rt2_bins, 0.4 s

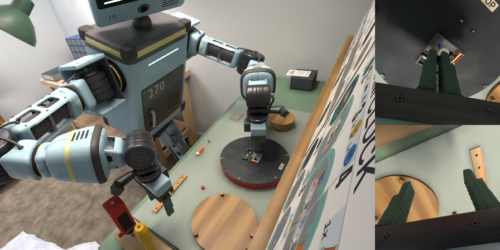R 356 -372 129, -1 -1 -100, -99 15 1, 70. L 491 4 89, 0 -1 -100, 40 -91 1, 5. Base. Camera 722 -583 651, -56 60 -57, 80 58 -18

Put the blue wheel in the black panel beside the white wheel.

0 128 128 128 128 128 128 93 131 127 124 128 128 129 243 128 128 128
